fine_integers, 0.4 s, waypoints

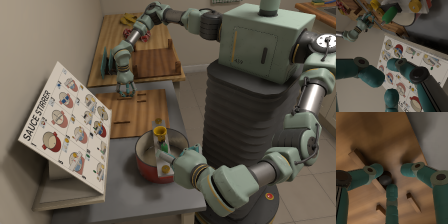R 253 -601 28, 0 0 -100, -97 23 0, 29, tips 0 -23 147, 20 11 146, -19 11 147. L 587 32 256, -28 -84 -47, 39 35 -85, 10, tips 0 0 147, 16 -10 108, -16 -10 108. Base. Camera 926 350 788, -57 -54 -62, -67 74 -3
25269,-60143,2799,-19505,24572,-2,2943,0,-2296,14668,1997,1106,14635,-1936,1118,14661,58717,3227,25620,-7687,-25529,16035,953,0,45,14681,1618,-960,10848,-1633,-978,10835,0,0,0

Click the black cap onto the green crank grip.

25266,-60085,2726,-19507,24570,0,2077,0,-1775,14631,1637,874,14605,-1460,872,14635,58708,3229,25644,-7690,-25531,16034,991,0,-38,14627,1608,-963,10807,-1605,-965,10831,-11,2,2
